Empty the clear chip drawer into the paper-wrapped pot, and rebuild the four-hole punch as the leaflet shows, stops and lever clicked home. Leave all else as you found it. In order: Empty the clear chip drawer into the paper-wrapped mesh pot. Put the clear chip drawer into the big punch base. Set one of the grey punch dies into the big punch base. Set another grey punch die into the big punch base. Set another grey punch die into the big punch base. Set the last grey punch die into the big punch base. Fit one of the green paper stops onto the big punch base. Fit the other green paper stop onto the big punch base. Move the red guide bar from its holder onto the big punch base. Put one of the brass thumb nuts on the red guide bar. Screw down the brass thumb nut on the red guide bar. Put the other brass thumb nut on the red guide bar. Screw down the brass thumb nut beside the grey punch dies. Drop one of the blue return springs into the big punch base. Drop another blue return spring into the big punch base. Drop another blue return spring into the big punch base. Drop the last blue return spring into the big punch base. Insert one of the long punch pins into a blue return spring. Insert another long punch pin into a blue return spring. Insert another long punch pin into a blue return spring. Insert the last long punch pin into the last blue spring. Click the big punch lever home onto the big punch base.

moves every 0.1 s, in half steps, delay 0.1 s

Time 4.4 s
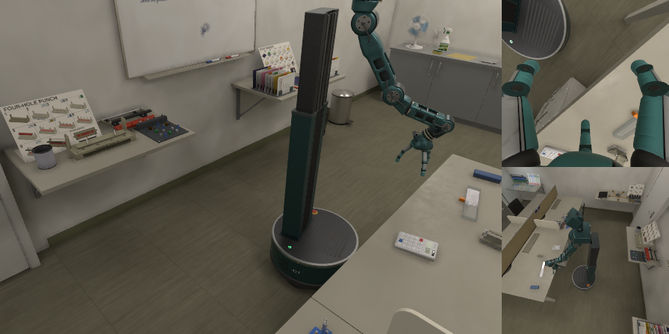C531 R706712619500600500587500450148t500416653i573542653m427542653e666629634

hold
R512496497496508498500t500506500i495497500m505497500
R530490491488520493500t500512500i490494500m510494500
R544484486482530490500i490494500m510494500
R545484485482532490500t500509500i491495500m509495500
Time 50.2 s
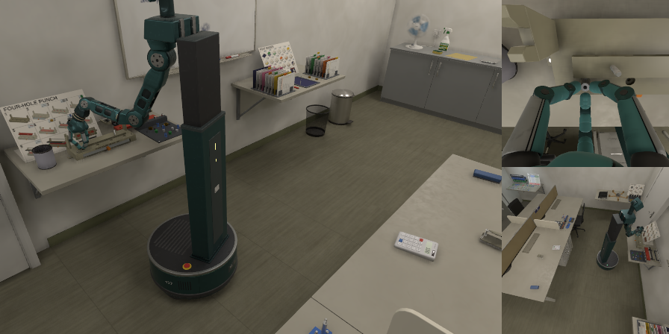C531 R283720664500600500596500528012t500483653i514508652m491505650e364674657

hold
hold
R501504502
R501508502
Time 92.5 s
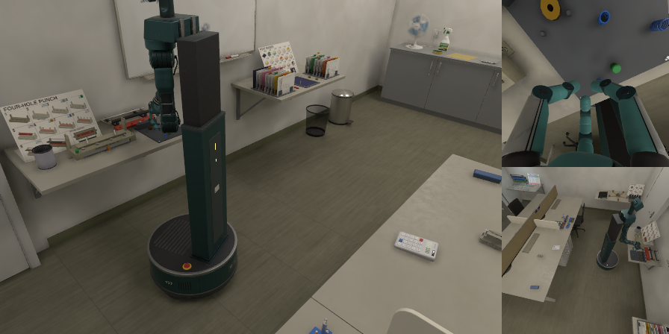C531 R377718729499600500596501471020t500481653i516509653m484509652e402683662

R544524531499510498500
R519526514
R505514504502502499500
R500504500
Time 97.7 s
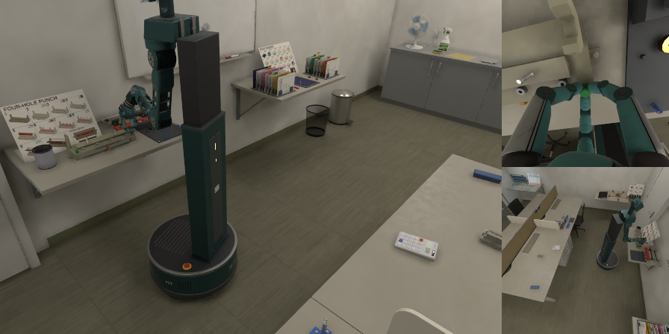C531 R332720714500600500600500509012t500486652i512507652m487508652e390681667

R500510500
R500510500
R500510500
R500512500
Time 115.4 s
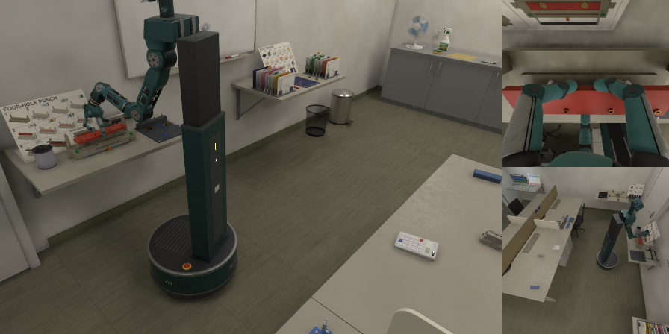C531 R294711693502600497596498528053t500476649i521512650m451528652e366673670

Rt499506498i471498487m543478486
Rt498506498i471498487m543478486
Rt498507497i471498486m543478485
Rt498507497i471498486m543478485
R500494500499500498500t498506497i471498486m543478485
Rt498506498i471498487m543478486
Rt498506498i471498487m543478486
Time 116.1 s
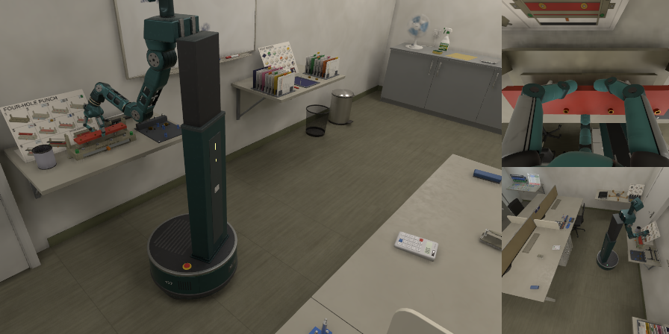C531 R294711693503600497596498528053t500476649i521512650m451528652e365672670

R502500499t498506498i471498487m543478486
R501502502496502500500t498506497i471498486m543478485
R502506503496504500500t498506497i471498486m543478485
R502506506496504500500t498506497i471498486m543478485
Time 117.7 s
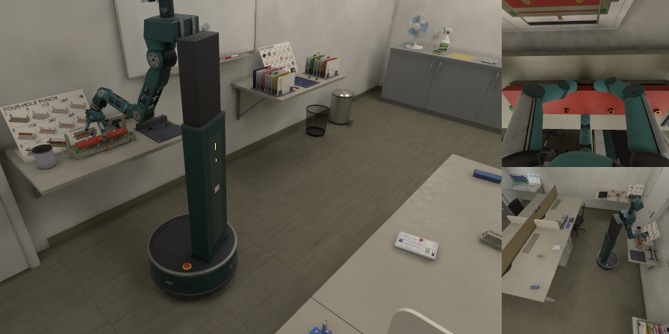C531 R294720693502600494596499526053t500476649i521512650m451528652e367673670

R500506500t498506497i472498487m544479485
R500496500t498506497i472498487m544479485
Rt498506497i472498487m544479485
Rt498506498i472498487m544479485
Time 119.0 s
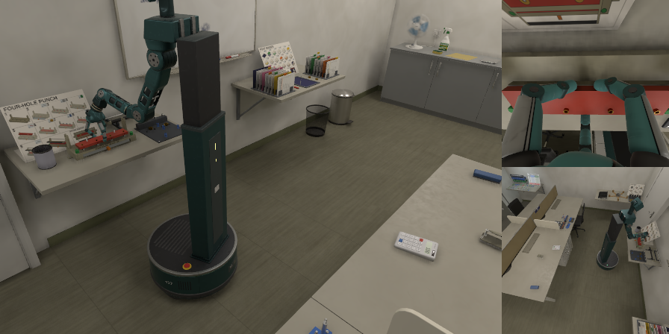C531 R294720693502600495596499526058t500474649i523513651m449530653e367673670

R507502496t500496500i504502500m498501500
R507500496t500480502i516509501m492505500
R508502495t500474502i523514501
R507502496t500477502i525514501m496503500
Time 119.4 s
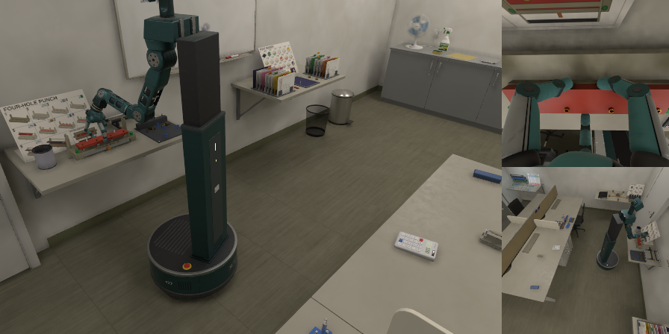C531 R295720692502600494596499526089t500453652i539522652m442534653e368674669

R505502497t500492501i515509500m501500500
R502480499t500501501i502501501m503498500
R502456499i496497501m504498500
R512442507m504498500
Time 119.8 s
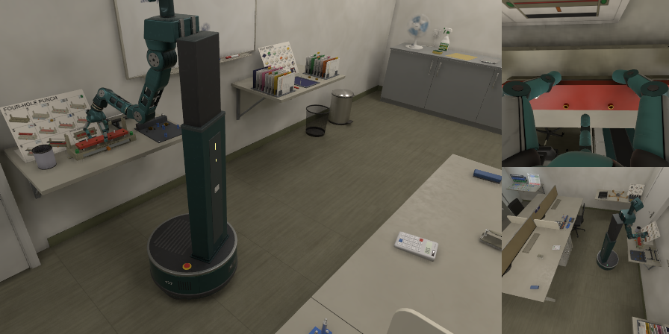C531 R296716692502600494596499526095t500450652i546527652m444532653e368674669

R531444518501502502500i497498500m504498500
R559460533501504502500m504498500
R584478546502504499500m504497500
R595496553502504499500m505497500
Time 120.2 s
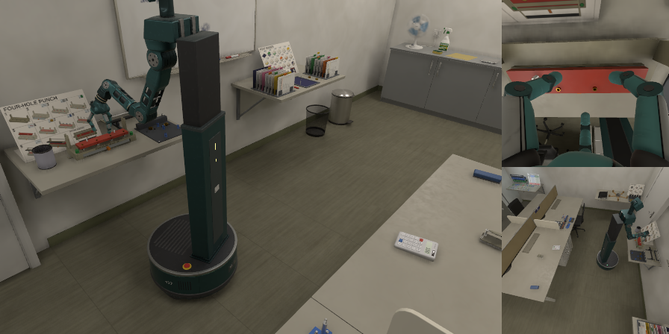C531 R306707698501600495597500524089t500451653i543525653m448530653e373676671

R595504553502504499500t500501500i499499500m501500500
R595508556502504499500t500506500i494497500m504498500
R593508560503504501500t500512500i490494500m508495500
R589508569503506501500t500512500i490494500m510494500
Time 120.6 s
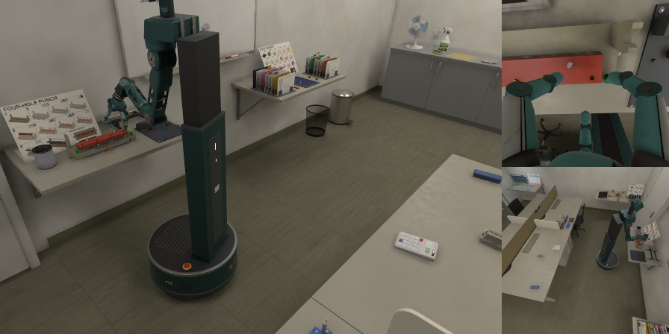C531 R326708710500600496598501522079t500456653i539522653m453527653e384679672

R583508578503506498500t500512500i490494500m510494500
R569508586503504498500t500513500i489494500m510494500
R559508593503504501500t500513500i489494500m511494500
R550512596503504501500t500506500i491495500m511494500
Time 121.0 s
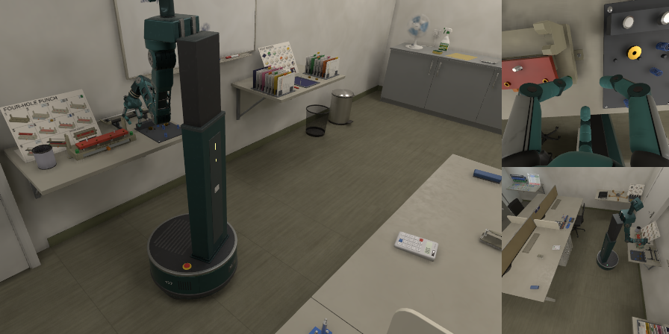C531 R341710727500600498598501518049t500472653i526515653m465520653e388678678

R545516600503504498500t500504500i495497500m511494500
R538526590503504498500i497498500m511494500
R530538573503504501500t500506498i494496497m505497498
R518544548t500501500i499499500m500500499
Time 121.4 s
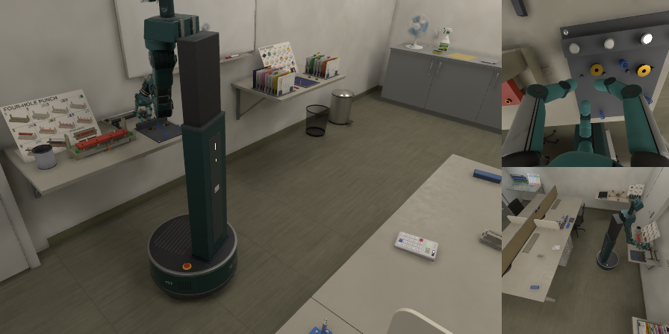C531 R349717746500600499599500515030t500478652i519511652m477513652e389674688

R508544521m503499500
R502532506
R500518500
hold
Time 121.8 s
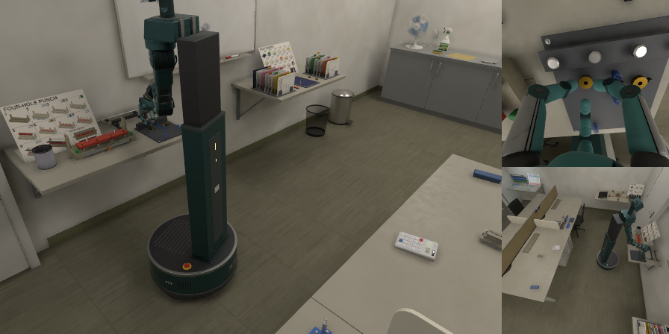C531 R350722748500600500599500515030t500477653i520512653m479512653e390673689

hold
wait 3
R501514497
R502530496
R503538498
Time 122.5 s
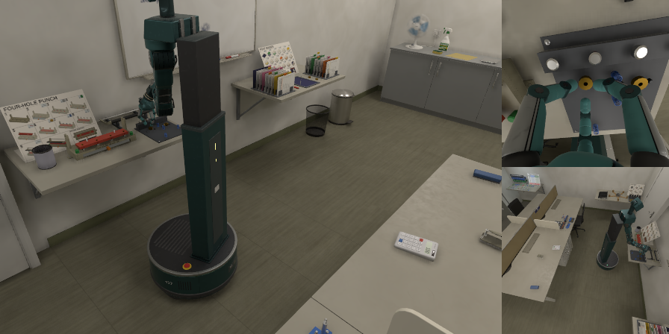C531 R350724748500600500599500515030t500477653i520512653m479512653e390674688

R501532502
R500520500
hold
hold
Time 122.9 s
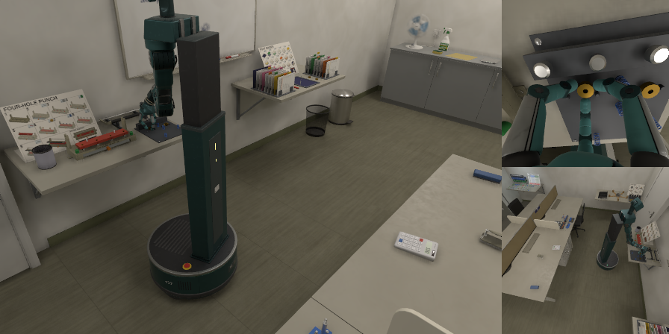C531 R350730747500600500599500515030t500477653i520512653m479512653e390674688

Rt500503500i497498500m503499500
Rt500506500i495497500m504497500
hold
Rt500501500i498499500m505497500
Rt500503498i496498498m503498498
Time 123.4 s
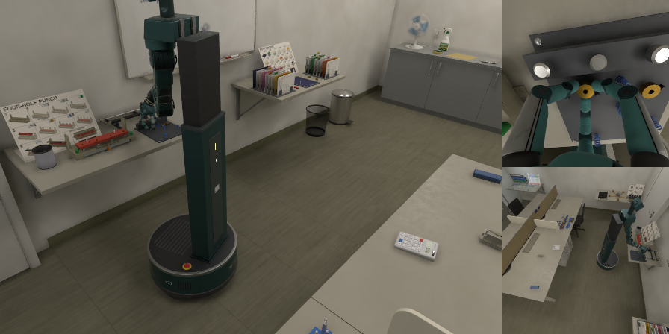C531 R350730747500600500599500515024t500480653i518510653m482510653e390674688

Rt500507497i491495496m508496496
Rt500512495i486492493m511493494
Rt500509496i489493494m509495495
R500496500
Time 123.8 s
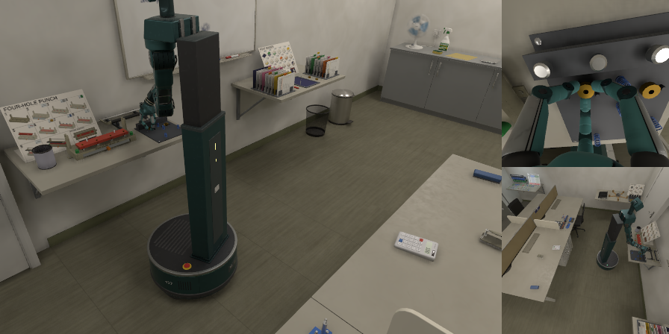C531 R350730747500600500599500515022t500481652i517510653m484509652e390674688

R498474497
R495450492t500508497
R487436473
R480436451500498500500
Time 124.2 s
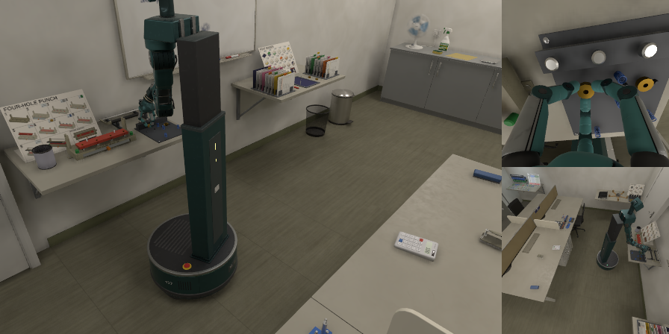C531 R349721745500600500599500515022t500481652i517510653m484509652e390674687

R469450425499494498500
R461464409499494498500t500510495i487492493m510494495
R452476398500494500500t500511495i486491492m512493494
R447482399500494500500i485491492
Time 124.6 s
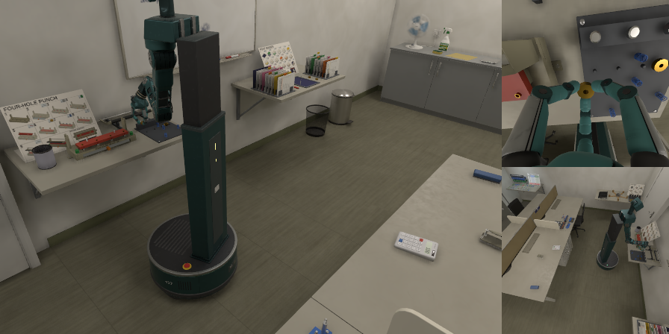C531 R342713728500600501598500519021t500482652i517510652m484509652e389678677

R437486405498492501500
R429486410498492501500
R419486419498492501500i486491492
R412486426498492501500
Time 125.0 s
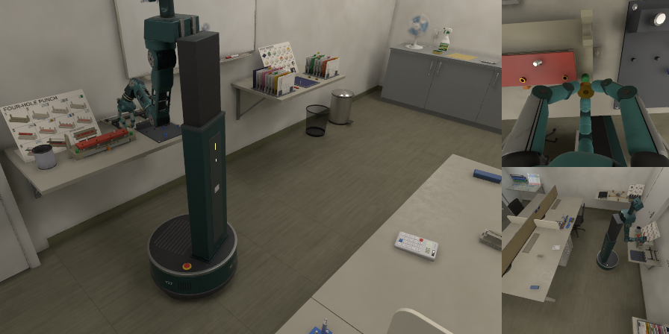C531 R328710709500600501597500524021t500482652i517510652m484509652e386680669

R406484432498494501500
R404484435500494500500
R404484435500494500500
R404486435498492501500
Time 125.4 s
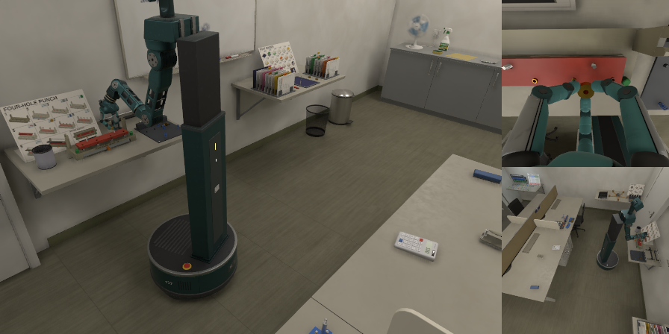C531 R308707696501600501596499529021t500482652i517510652m484509652e375677668

R407486436498492501500
R409486439499494503500
R413494442501494502500
R422506448501494502500
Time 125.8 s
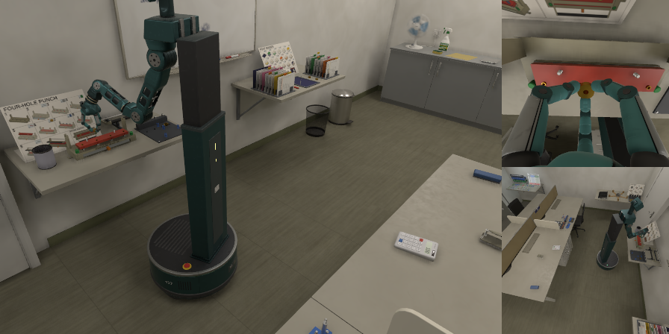C531 R289705683500600500594500533021t500482652i517510652m484509652e363672666

R449522464
R478532483
R496524498498500501500
R501510502
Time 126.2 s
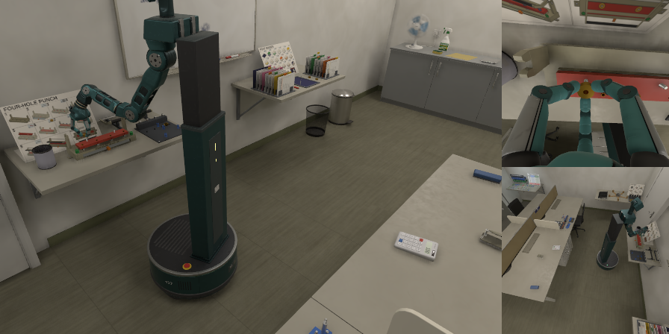C531 R282710678501600500594499535021t500482652i517510652m484509652e359670664

R501502502
hold
hold
hold
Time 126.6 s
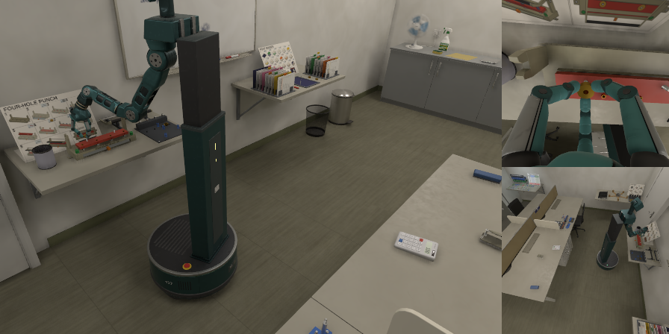C531 R282710678500600500594500535021t500482652i517510652m484509652e359670664

hold
R500502500501500502500
R502506499505500504500
R502510499506500506500
R502510499
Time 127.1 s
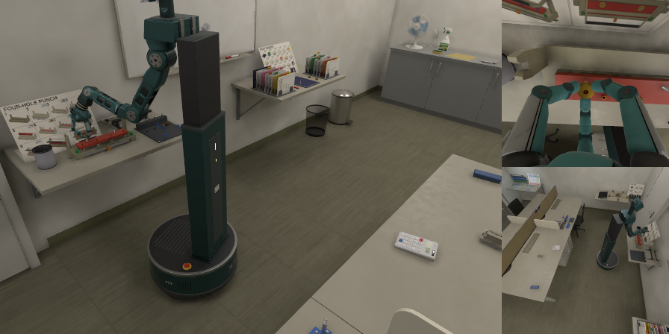C531 R283712678497600503594502535021t500482652i517510652m484509652e361672664

R500510500
R500512500
R500512500i486490492m512494494
R500510500
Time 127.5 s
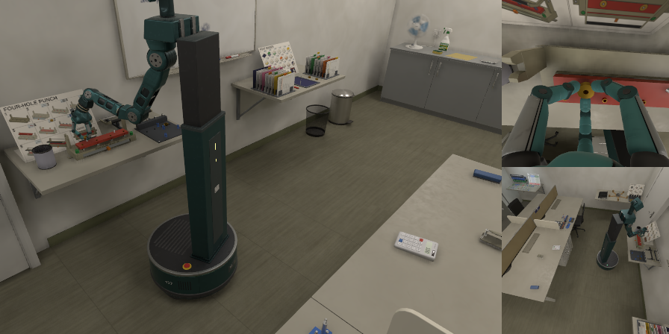C531 R283714678497600503594502535021t500482652i517510652m484509652e362672663

R500508500
hold
Ri486490492m512494494
Ri486490492m512494494
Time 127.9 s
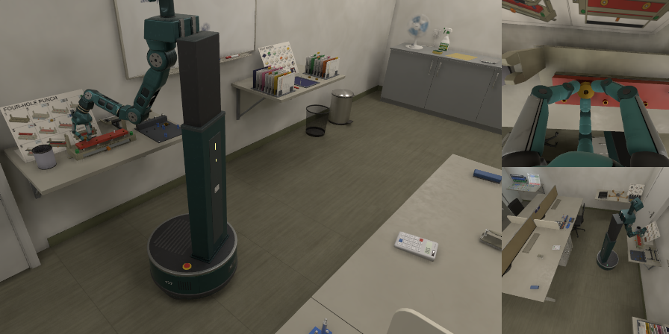C531 R283714678497600503594502535022t500481653i517510653m483510652e362672663

Ri486490492m512494495
Rt500506498i493495497m506497498
Rt500499500i499500500m501500500
Ri501500500m499500500
Rt500498500i501501500m499501500
Rt500498500i502501500m498501500
Rt500497500i502501500m498501500
Rt500495500i504502500m495503500
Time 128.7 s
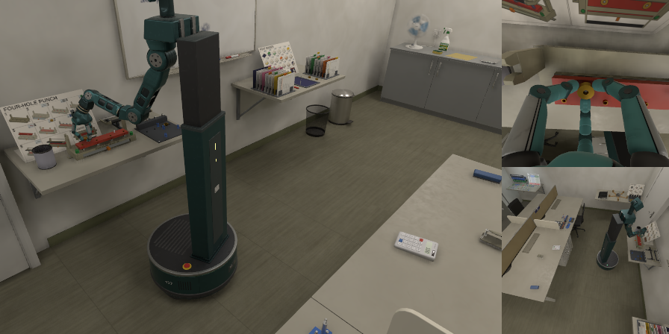C531 R283715678497600503594502535028t500478653i520511653m481511652e362672663

hold
hold
hold
R507498493499500498500
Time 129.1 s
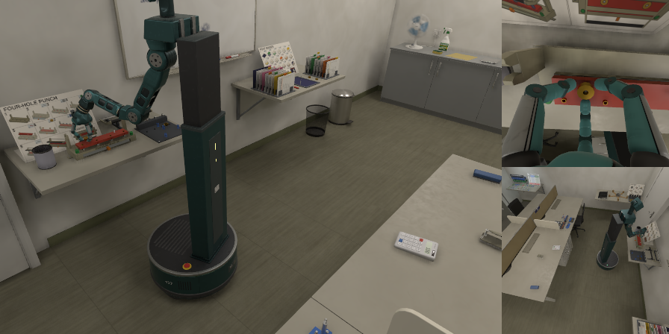C531 R283715678497600503594502535036t500474653i523513653m477513652e362672663

R523498480495500496500
R533498488494500494500
R531498516
R514498541
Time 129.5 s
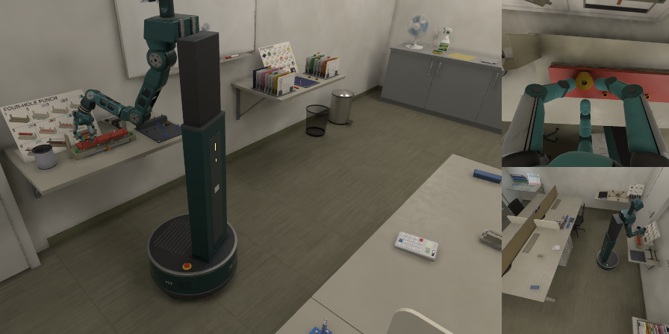C531 R288714676500600499594500535038t500471654i523513653m477513652e365674663

R488500552
R467502552t500509497
R453504535t500513496
R451500501t500509497
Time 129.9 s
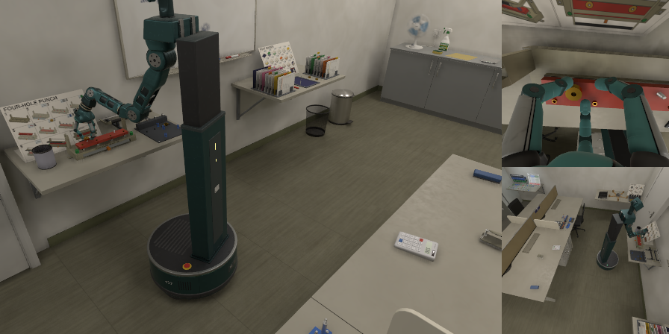C531 R282715685500600499594500535036t500474652i523513653m477513652e359670667

R455498467t500501500
R464498444t500498501m506497499
R481498436m512493497
R510502449m512493497
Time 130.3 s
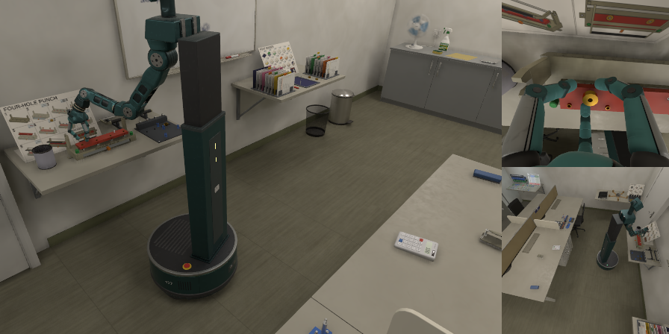C531 R277714676500600500594500535037t500475652i523513653m475514653e356668664

R541502464m504498499
R558502487m500500501
R569506504i492496497m498501501
R550502523i487492496
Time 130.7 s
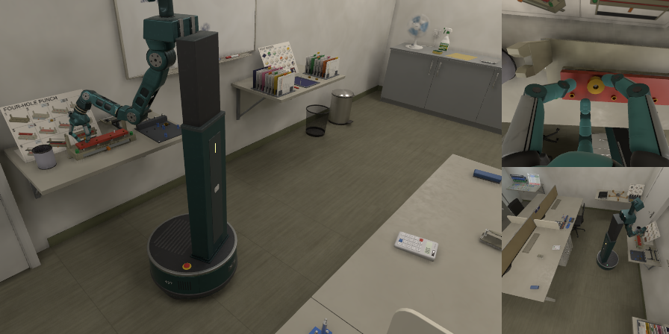C531 R286715674500600500594500535039t500474652i528516654m478513652e364673662

R524500544
R495502555i498499500
R474502559i501501501
R458502553t500508498
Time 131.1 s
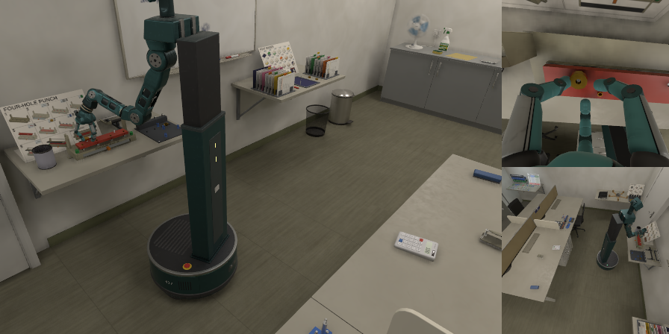C531 R285715682500600500594500535039t500468654i522513652m478513653e363672665

R451502524t500511497
R452498488t500504499
R458496456t500500501
R469498437t500498501m507496498
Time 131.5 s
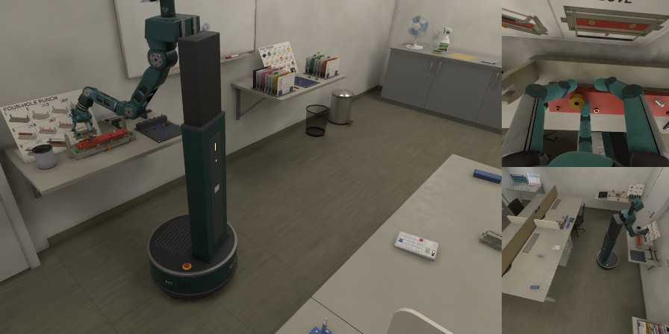C531 R279715682501600499594499535042t500475652i522513653m467519655e356667667

R491500437m513493496
R525504453m509495497
R549500473m502499500
R564504492t500499500
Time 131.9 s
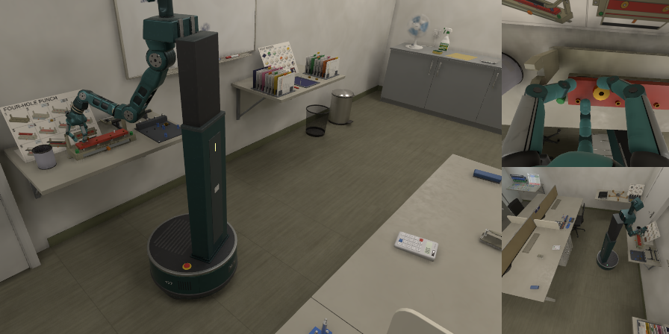C531 R282714673499600501594501535043t500474653i533519655m479512652e360671662

R564504511i489494497m498501501
R539500532i488493496
R512500552i495497498
R486502556i499500500
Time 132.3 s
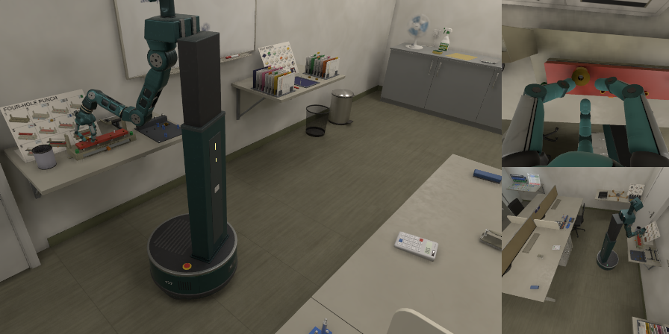C531 R288714677500600499593501536039t500466654i521512652m477513653e366674663

R464502559i502501501
R456504542t500511497
R450500508t500510497
R455498474t500502499
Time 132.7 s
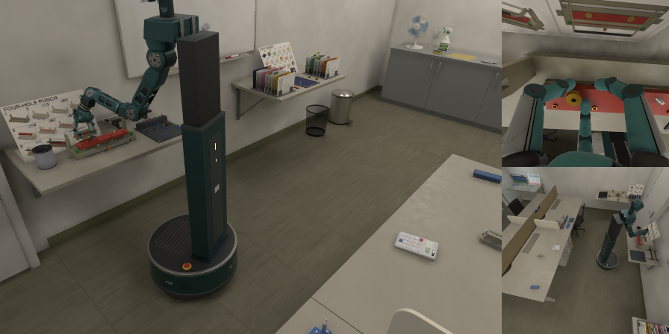C531 R281715685501600500594499535038t500475652i523513653m474515653e358669668

R463496445t500499500
R475498435t500498501m510494497
R504502443m513493496
R535502461500500500500m505497498
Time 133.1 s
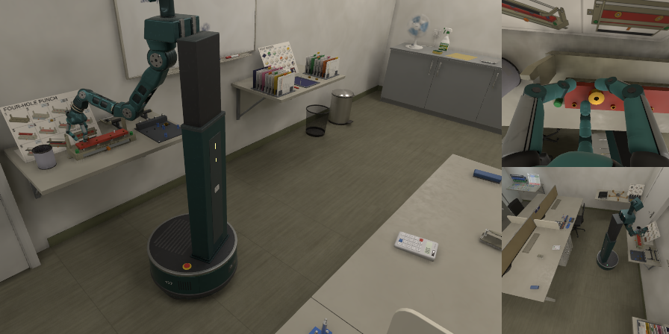C531 R277715675500600501594500534035t500475652i523513653m477513652e357669663

R555500479m501500500
R567506500t500499500i494497498
R558504520i488493497m498501501
R530500540i489494497
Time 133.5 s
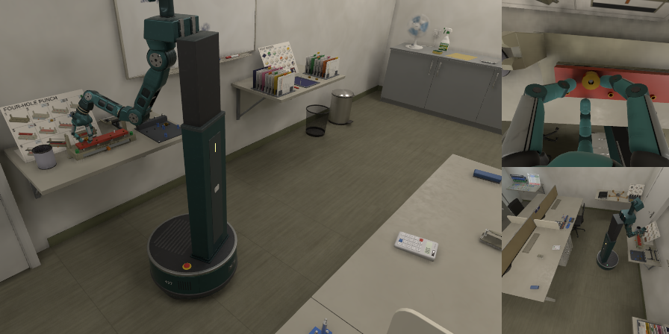C531 R289715675500600500594500535036t500473652i523513653m478513652e365674662

R501500554i497498499
R477502557i501500500
R458502557t500507498
R454502532t500512497
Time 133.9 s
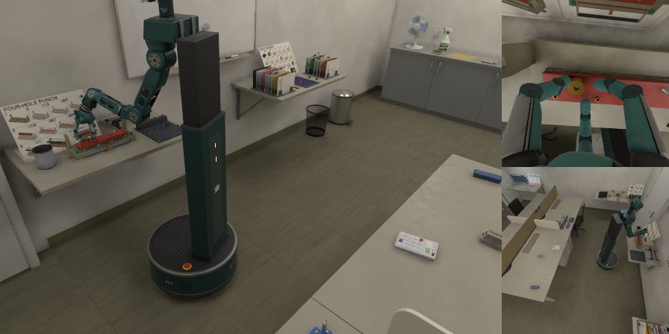C531 R283715684500600500594500535036t500472653i522513652m477513652e361671667

R451498493
R459498462t500501500
R466498436t500498501m506497499
R484498434m512493497
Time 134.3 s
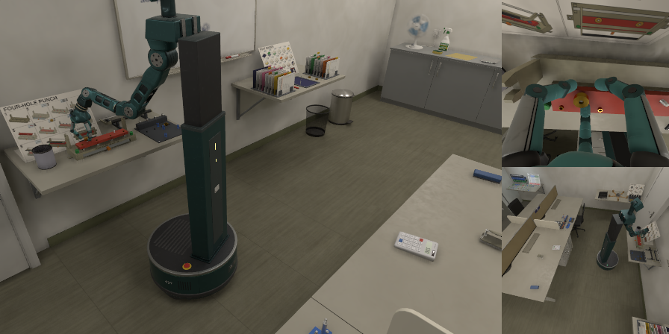C531 R278715679500600500593500536041t500475652i523513652m469518655e355667665

R516502447m512493496
R544502472m503498499
R562504489m499500500
R566506507i491495498
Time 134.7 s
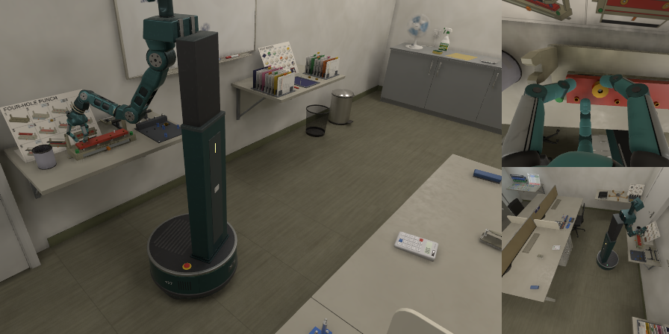C531 R283715674499600501594500535042t500474653i532519655m479512652e362672662

R548502526i488493497
R517500546
R491502556i499499500
R468502558
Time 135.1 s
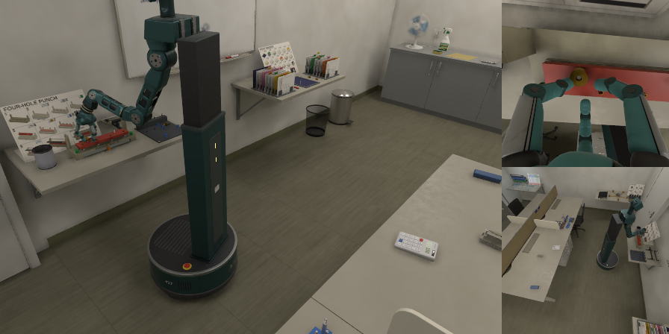C531 R287715680499600500593501536041t500465655i521512652m478513652e365673664

R456502550t500509497
R451500517t500510497i501501500
R452498481t500503499
R462498451
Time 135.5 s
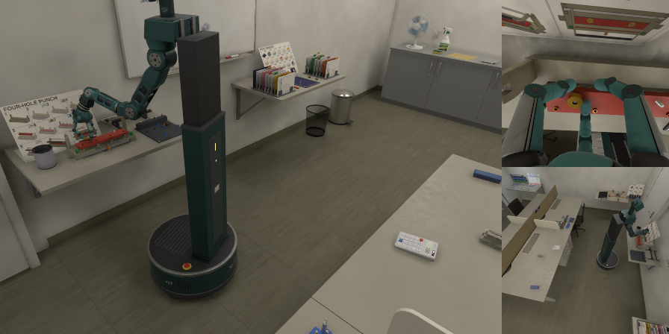C531 R280715685502600500594499535040t500475652i522513652m470517654e357668668

R471498433t500499501m508495498
R495500439m513493497
R530502457
R552502477t500498500m501499500
